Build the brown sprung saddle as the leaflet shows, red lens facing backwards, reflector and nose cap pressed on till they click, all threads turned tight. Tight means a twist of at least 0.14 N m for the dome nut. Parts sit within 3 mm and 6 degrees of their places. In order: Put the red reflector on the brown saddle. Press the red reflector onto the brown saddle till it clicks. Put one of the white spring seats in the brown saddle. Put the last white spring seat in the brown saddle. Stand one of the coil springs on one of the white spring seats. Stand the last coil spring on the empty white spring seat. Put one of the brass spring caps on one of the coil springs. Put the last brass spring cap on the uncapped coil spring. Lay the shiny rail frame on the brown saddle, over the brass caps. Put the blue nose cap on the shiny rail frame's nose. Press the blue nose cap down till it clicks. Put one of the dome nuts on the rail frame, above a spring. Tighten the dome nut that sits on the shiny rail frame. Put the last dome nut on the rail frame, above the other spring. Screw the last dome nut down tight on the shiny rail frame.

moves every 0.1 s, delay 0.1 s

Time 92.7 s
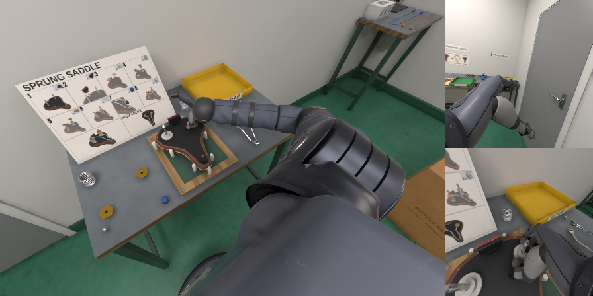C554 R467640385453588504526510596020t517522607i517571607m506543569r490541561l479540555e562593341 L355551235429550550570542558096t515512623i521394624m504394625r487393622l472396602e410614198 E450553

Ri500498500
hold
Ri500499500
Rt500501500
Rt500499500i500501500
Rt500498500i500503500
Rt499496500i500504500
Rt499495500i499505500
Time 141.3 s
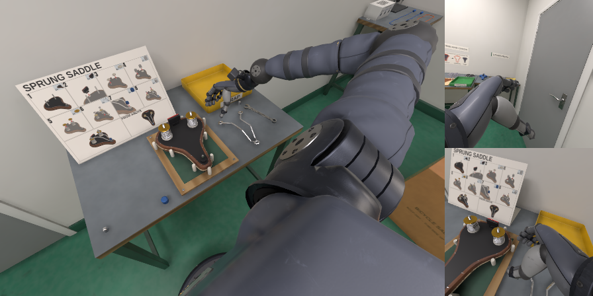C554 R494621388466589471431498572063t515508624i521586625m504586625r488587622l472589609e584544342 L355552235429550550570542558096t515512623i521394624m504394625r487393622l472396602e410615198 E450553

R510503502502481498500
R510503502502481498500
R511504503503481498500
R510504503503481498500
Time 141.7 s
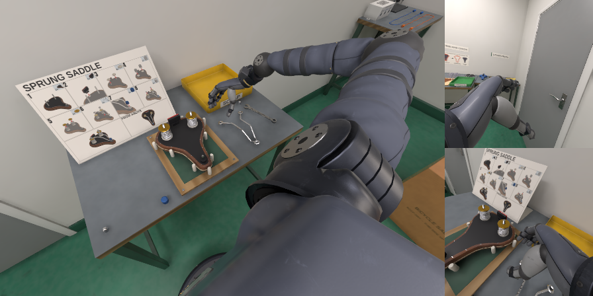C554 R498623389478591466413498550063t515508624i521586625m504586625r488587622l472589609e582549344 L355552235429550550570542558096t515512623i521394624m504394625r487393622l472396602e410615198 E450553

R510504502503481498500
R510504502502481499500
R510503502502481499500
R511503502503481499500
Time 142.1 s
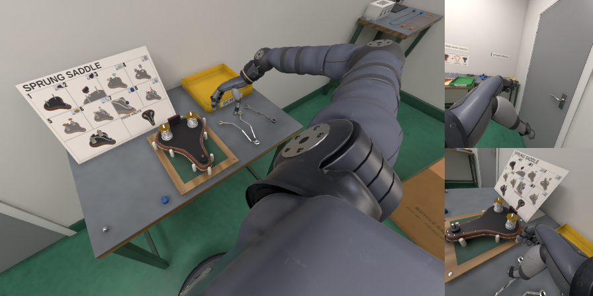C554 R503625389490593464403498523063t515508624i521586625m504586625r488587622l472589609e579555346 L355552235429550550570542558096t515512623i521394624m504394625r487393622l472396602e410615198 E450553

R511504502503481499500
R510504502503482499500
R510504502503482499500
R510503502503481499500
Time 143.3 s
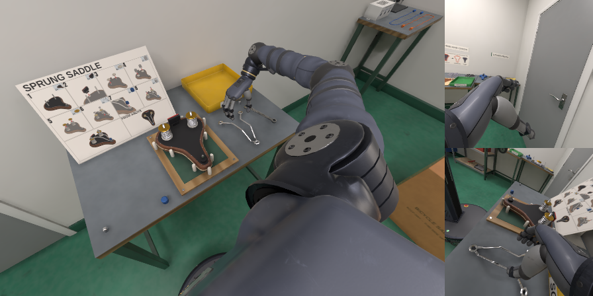C554 R518633392513597480417500444063t515508624i521586625m504586625r488587622l472589609e564569352 L355552235429550550570542558096t515512623i521394624m504394625r487393622l472396602e410615198 E450553

R503518498
R502509499
R501502499500500500500
hold
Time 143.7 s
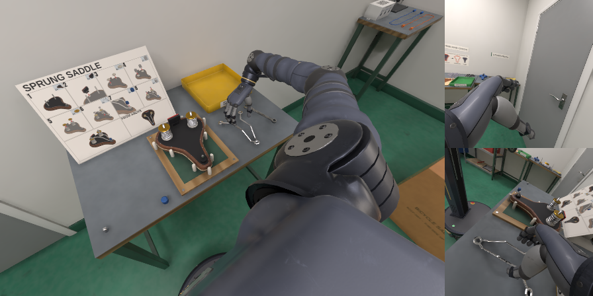C554 R519638392514597481419500441063t515508624i521586625m504586625r488587622l472589609e563571352 L355552235429550550570542558096t515512623i521394624m504394625r487393622l472396602e410615198 E450553

hold
hold
R500509499
R501518498
R501520497
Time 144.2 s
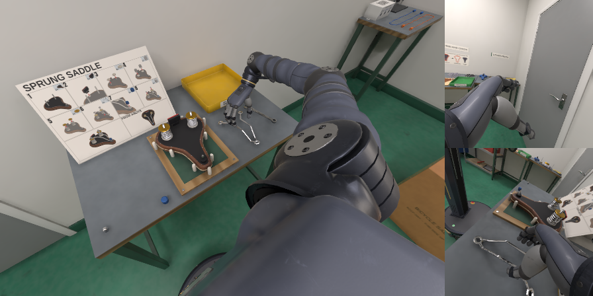C553 R519642391514597480419500441063t515508624i521586625m504586625r488587622l472589609e562572352 L355552235429550550570542558096t515512623i521394624m504394625r487393622l472396602e410615198 E450553

R501516498
R501512499
R500509499
R500506499
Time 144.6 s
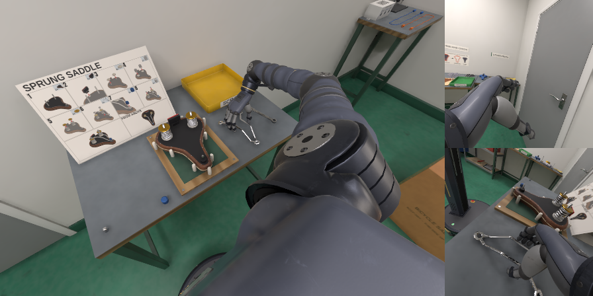C554 R520648391514597480419500441063t515508624i521586625m504586625r488587622l472589609e561575351 L355552235429550550570542558096t515512623i521394624m504394625r487393622l472396602e410615198 E450553

hold
hold
Rt500504500i500496500m500496500r500496500l500495500
Rt500505500i500495500m500495500r500495500l500494500
Ri500495500m500495500r500495500l500495500
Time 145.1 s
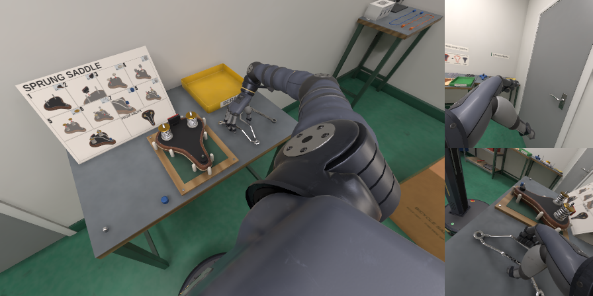C554 R520648390514597481419500441058t515510624i521583625m504584625r488584622l473585609e561575351 L355552235429550550570542558096t515512623i521394624m504394625r487393622l472396602e410615198 E450553

Rt500504500i500495500m500495500r500495500l500500501
Rt500504500i500495500m500495500r500495500l500501500
Rt500504500i500495500m500495500r500495500
Rt500504500i500495500m500495500r500495500l500501500
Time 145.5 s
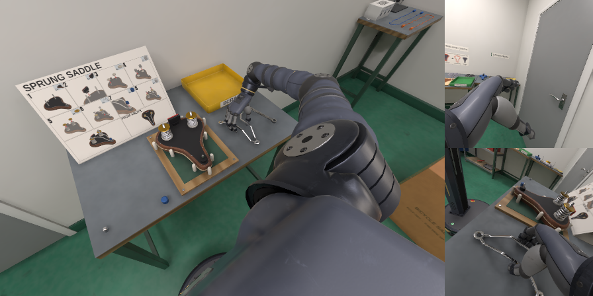C554 R520648390514597481419500441047t515515624i521577625m504578625r488579622l473584609e561575351 L355552235429550550570542558096t515512623i521394624m504394625r487393622l472396602e410615198 E450553

Rt500504500i500495500m500495500r500495500
Rt500499500i500495500m500495500r500495500l500501500
R500500500i500495500m500495500r500495500
Ri500495500m500495500r500495500l500501500
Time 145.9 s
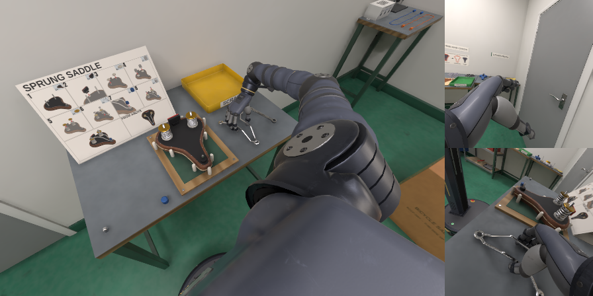C554 R520648390514597481419500441040t515516625i521571625m504572625r488573622l473586609e561575351 L355552235429550550570542558096t515512623i521394624m504394625r487393622l472396602e410615198 E450553

Ri501500500m500495500r500495500
Rm500495500r500495500
Rm500495500r500495500
Rm500495500r500498500
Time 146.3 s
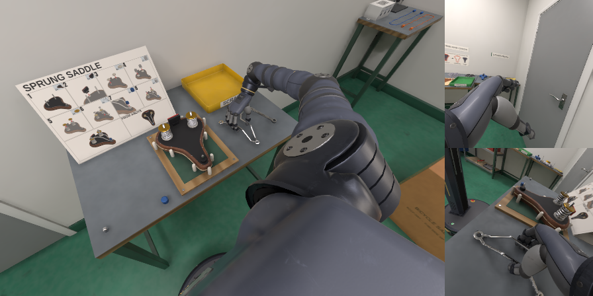C554 R520648390514597481419500441039t515514625i521571625m504565625r488568622l473587609e561575351 L355552235429550550570542558096t515512623i521394624m504394625r487393622l472396602e410615198 E450553

Rm500495500r500501500
Rm500495500r500501500
Rt500504500i499498500m500500499r500499500l500501500
Rt500511499i499495499m500499499
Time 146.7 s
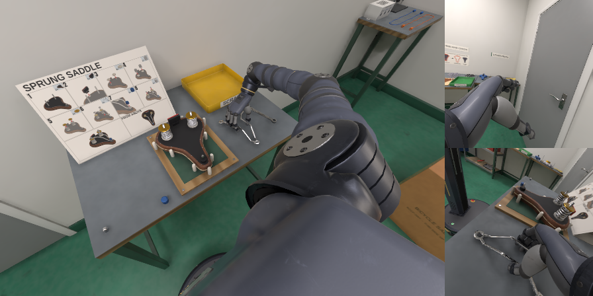C554 R520648390514597481419500441037t515514625i521571625m504562626r488568622l473587609e561575351 L355552235429550550570542558096t515512623i521394624m504394625r487393622l472396602e410615198 E450553

Rt501517497i499493498m500498498r500498499
R500499500t501516497i500493498m500495498r500497499
R500493500t501514497i500491498m500494498r500497499
R500486500t501512498
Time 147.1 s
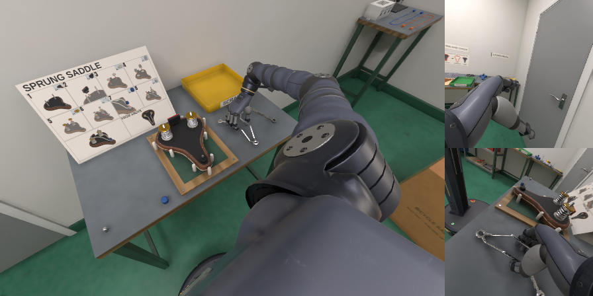C554 R520647390514597480419500441028t515521624i521568625m504561624r488566621l473588609e561575351 L355552235429550550570542558096t515512623i521394624m504394625r487393622l472396602e410615198 E450553

R500480500t500509499i500492499m500496499r500499500
R500478499t500507499i500494499m500498500
R500485499t500509499i500493499m500497500
Rt501512498
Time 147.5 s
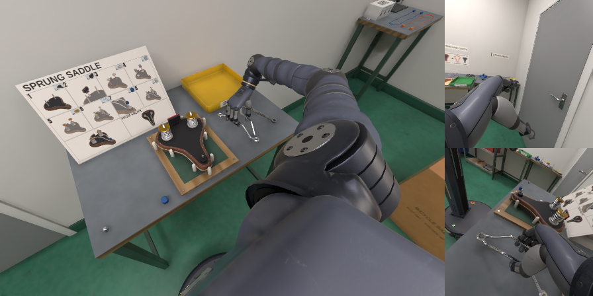C553 R520640390514597481419500441029t515520624i521568625m504560625r488565621l473588609e564571351 L355552235429550550570542558096t515512623i521394624m504394625r487393622l472396602e410615198 E450553

Rt501514498i500492499m500496499
hold
R499498498i499492498
R492493486501500500500i499491498
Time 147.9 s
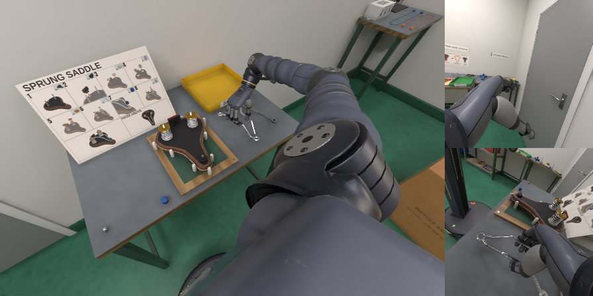C554 R519640390514597481419500441028t515520624i521568625m504560625r488565621l473588609e565571351 L355552235429550550570542558096t515512623i521394624m504394625r487393622l472396602e410615198 E450553

R484488473502500500500
R477483463502500501500
R471481460502500502500
R466480463503499502500e510483498
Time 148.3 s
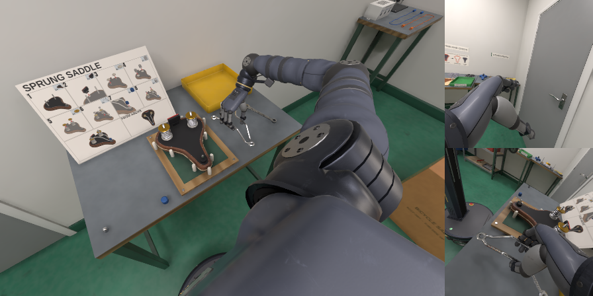C553 R510634376513598484419501441028t515520624i521568625m504560625r488565621l473588609e573564348 L355552235429550550570542558096t515512623i521394624m504394625r487393622l472396602e410615198 E450553

R462479468
R458478474502500502500
R455479478503500502500
R453480484503500502500
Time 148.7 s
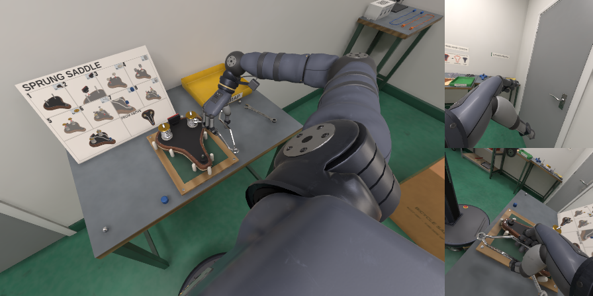C554 R493624364511599488420502440028t515520624i521568625m504560625r488565621l473588609e572563350 L355551235429550550570542558096t515512623i521394624m504394625r487393622l472396602e410614199 E450553

R452481490502499502500
R454485495
R461492497502500501500
R473502496
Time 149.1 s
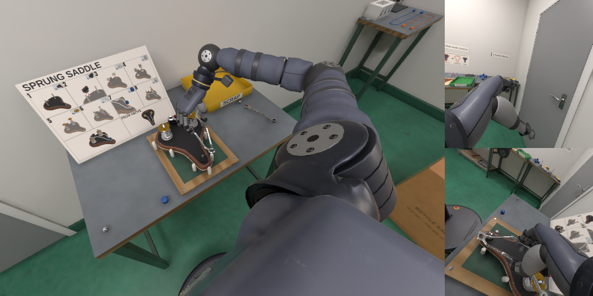C554 R473619361510599491420502440028t515520624i521568625m504560625r488565621l473588609e559570354 L355551235429550550570542558096t515512623i521394624m504394625r487393622l472396602e410614198 E450553

R485509496
R494508497
hold
hold
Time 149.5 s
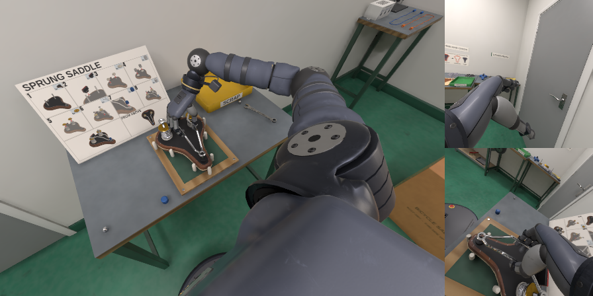C554 R469621360509599492420503440028t515520624i521568625m504560625r488565621l473588609e555573354 L355551235429550550570542558096t515512623i521394624m504394625r487393622l472396602e410614199 E450553

hold
R499501500499499501500
R499503500
R500502500499499500500
R500500500
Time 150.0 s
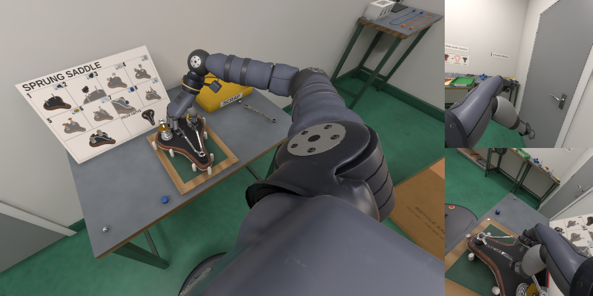C554 R469622360509599491421501439028t515520624i521568625m504560625r488565621l473588609e555573354 L355551235429550550570542558096t515512623i521394624m504394625r487393622l472396602e410614199 E450553

hold
hold
hold
R500499499502501498500
R500500499503502497500
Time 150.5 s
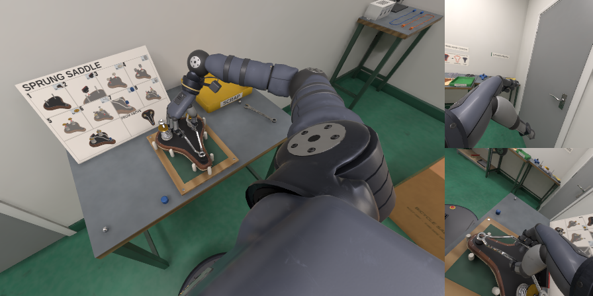C554 R469622360509599491421502439028t515520624i521568625m504560625r488565621l473588609e554573354 L355551235429550550570542558096t515512623i521394624m504394625r487393622l472396602e410614199 E450553

hold
R501501500
R501502500501500500500
R500502500
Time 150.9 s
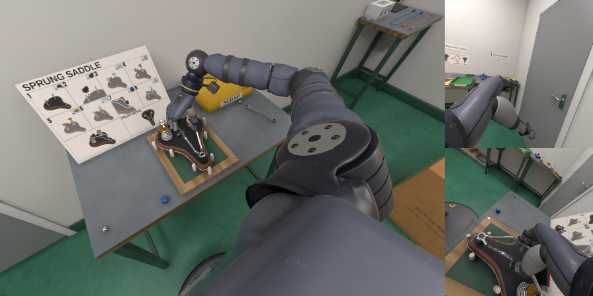C554 R469623360511599493420505440028t515520624i521568625m504560625r488565621l473588609e555573354 L355551235429550550570542558096t515512623i521394624m504394625r487393622l472396602e410614199 E450553

R500501500
R500501500
hold
R501500500
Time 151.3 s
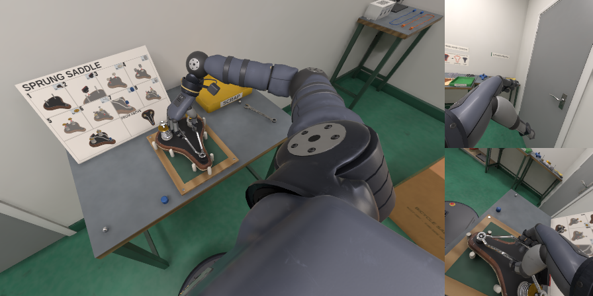C554 R469624360512599494420505440028t515520624i521568625m504560625r488565621l473588609e555573354 L355551235429550550570542558096t515512623i521394624m504394625r487393622l472396602e410614199 E450553

R500500499
R500500498t502513498
R499500498
R499500500
hold
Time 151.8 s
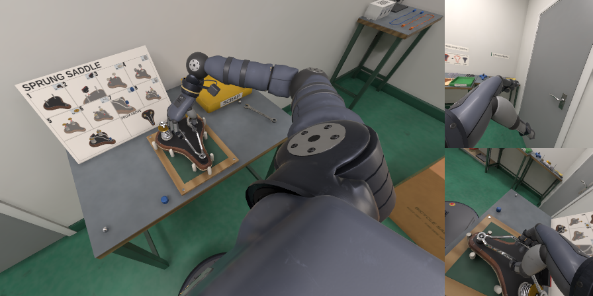C554 R469624360511599494420505440028t515520624i521568625m504559625r488565621l473588609e555574354 L355551235429550550570542558096t515512623i521394624m504394625r487393622l472396602e410614199 E450553

R500501500
R500501500
R500501500
hold
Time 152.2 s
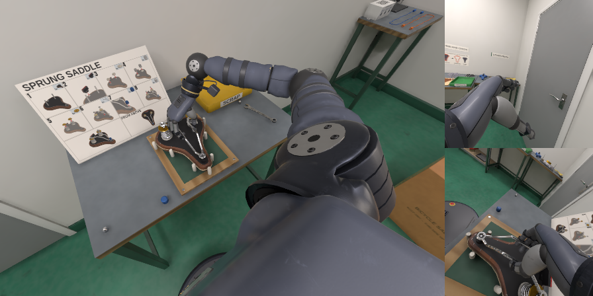C554 R469625360511599494420505440028t515520624i521568625m504560625r488565621l473588609e554574354 L355551235429550550570542558096t515512623i521394624m504394625r487393622l472396602e410614199 E450553

hold
hold
R500503500
R500506500500500501500e501498500
R500507500
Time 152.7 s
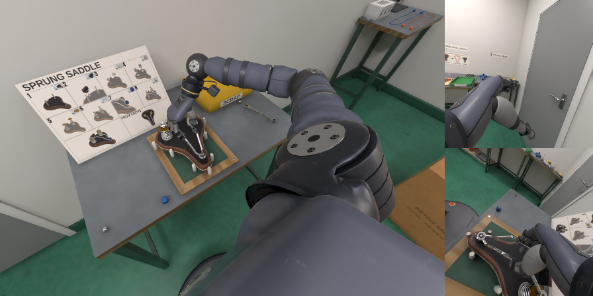C554 R469626360511599494420505440028t515520624i521567625m504559625r488565621l473588609e554574354 L355551235429550550570542558096t515512623i521394624m504394625r487393622l472396602e410614199 E450553

R500506500500500501500
hold
R500501500
hold
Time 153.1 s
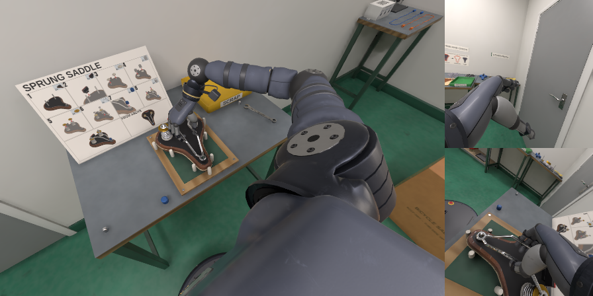C554 R469628360510599494420504440027t515521624i521567625m504559625r488565621l473588609e555574354 L355552235429550550570542558096t515512623i521394624m504394625r487393622l472396602e410615198 E450553

hold
Lm500501500
Li498500500m500515500r500508501l500501501
Li496500500m500547485r500538496l502520507
Li495500500m501555465r502563471l505552498
Lm502542453r502554450l507562471
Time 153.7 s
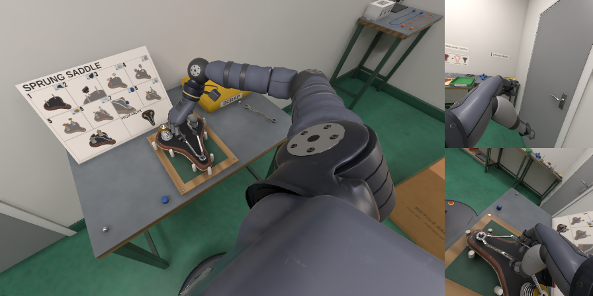C554 R469628360510599494420504440027t515521624i521567625m504559625r488565621l473588609e555574354 L355552235429550550570542558080t515512623i517394624m504439610r487434616l474420609e410615198 E450553

Li498500500m502518464r502527451l505541452
Lr501505473l502514464
Ll500500482
Lr500499497
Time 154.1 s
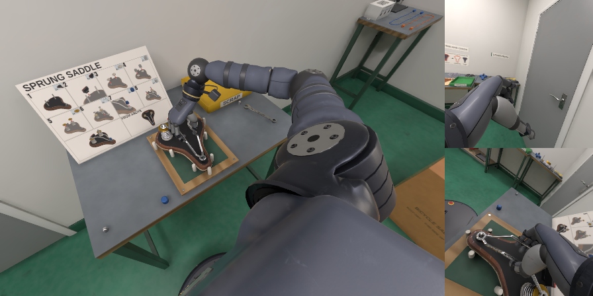C554 R469628360510599494420504440027t515521624i521567625m504559625r488565621l473588609e555574354 L355552235429550550570542558071t515512623i516395624m506457575r490460568l478462563e410615198 E450553

Rt500507499i500496499m500499499 L502506506500503499500t500492501i500508501
Rt500501500i500499500m500499500 L506516518499508498500t500488501i500511501
Rt500498500i500502500m500502500r500502500l500502500 L510525528498513497500t500487501i500513501
Rt500497500i500503500m500503500r500503500 L512530534498516495500t500487500i500513500
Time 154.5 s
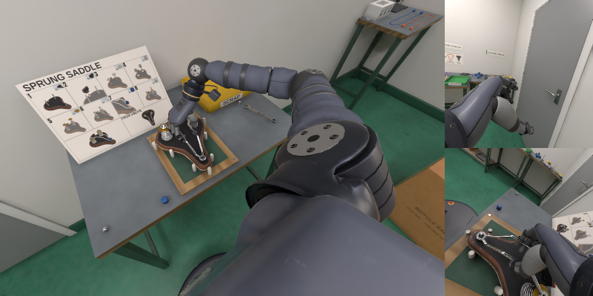C554 R469628360510599494420504440030t515519624i521568625m504559625r488566621l473588609e555574354 L358558243436552556577541549055t515501624i516406625m506457575r490460566l478461560e415618198 E450553

Rt500497500i500504500m500504500r500505500l500504499 L513533536498517495500t500487500i500514500e520513492
Rt500493500i500508500m500512500r500511500l500507498 L515534537498517495500t500487500i500513500e520512489
R500492500t500488500i500513500m500520500r500515501l500510496 L517534535498518495500t500488500i500513500e519510488
R500478501500501500500t500492500i500511500m500520500r500513500l500507497 L520533533498518495500t500489500i500505500e519509488
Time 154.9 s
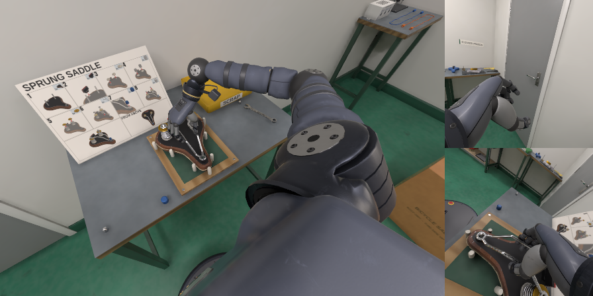C554 R469627360510599493420504440047t515512624i521577625m504572625r488577621l473595607e555574354 L365572259456559568590536526031t515486624i516423625m506457575r490460566l478461560e424623194 E450553

R501473503499506500500t500498500i500507500r500508500l499503499 L524532530498518495500i500505500e517508487
R505478506497512500500t500501500l500498501 L527531527498518495500t500498500
R509487507496517499500l500496502 L531530525498518495500t500502500i499500500
R510495507495518499500l500495502 L534529522498518495500t501489498i501513498m500500498r500500499l501499498
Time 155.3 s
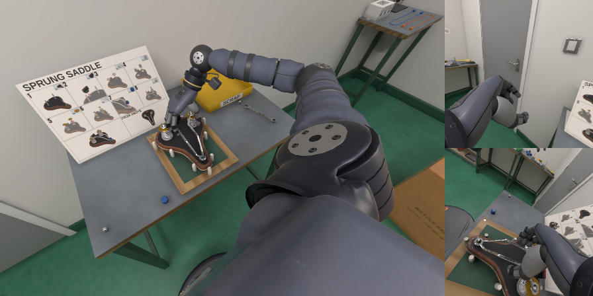C554 R471618362509599489411503454060t515509624i521584625m504584625r488585621l473596606e559569354 L378586272480563575596529500023t515480624i515427625m506457575r490460566l478461560e431626188 E450553

R510499506495518499500l500494502 L537529521498518495500t500498500i500501500m500499500r501500500l501500499
R510500506496519499500l500494502 L538529519498518495500t500486497i501513497m500500499r500500499l500500499
R510501506496519500500l500494501 L538529519498518495500t499504501i499495501m500500501r500500501l500500501
R511501507496518500500 L538529519497517495500e505500487
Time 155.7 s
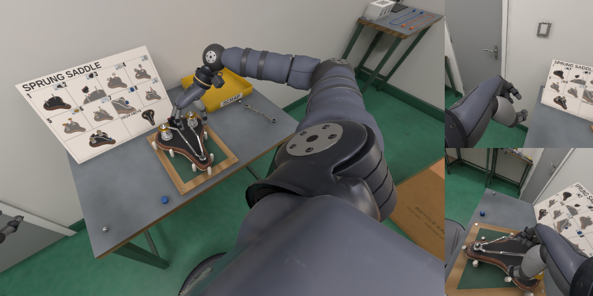C554 R475618365506598480402502480060t515509624i521584625m504584625r488585621l473589609e567565351 L395599281505566575594522474009t515471623i516436624m506457574r490460565l479461559e437628182 E450553

R511501507495518500500 L539528519497517495500
R511501506495518500500 L539529519498518494500
R511501506496518500500 L538529519498518494500
R511500506496518501500 L538528520498518495500
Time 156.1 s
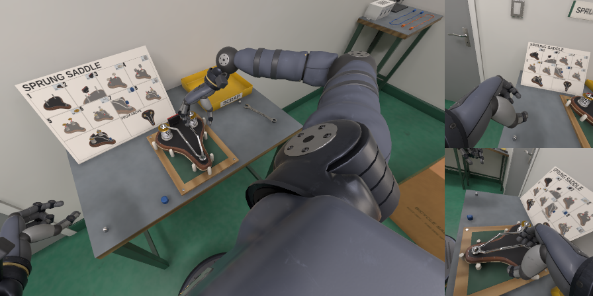C554 R479618367499596472400501507060t515509624i521584625m504584625r488585621l473586609e575559348 L413612289530568568585513449020t515478625i515429626m506457574r490460566l479461560e438628179 E450553

R511500506496518501500 L539528520498518495500
R511501506496519501500 L539529520498517495500
R511501506496519502500 L538529520498517495500
R512501505496518502500 L539528521498518495500
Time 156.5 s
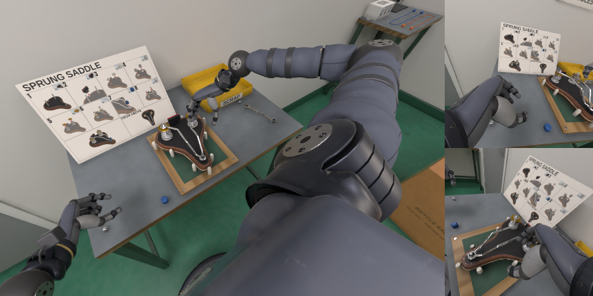C554 R484618370489594468406501535060t515509624i521584625m504584625r488585621l473586609e581551345 L431625297551566555570506429020t515478625i515429626m506457574r490460566l479461560e437628181 E450553

R511501505496518502500 L536528519498516495500
R511501506496518502500 L530528517499512496500
R509501504497514502500 L521521511499508498500
L510510505
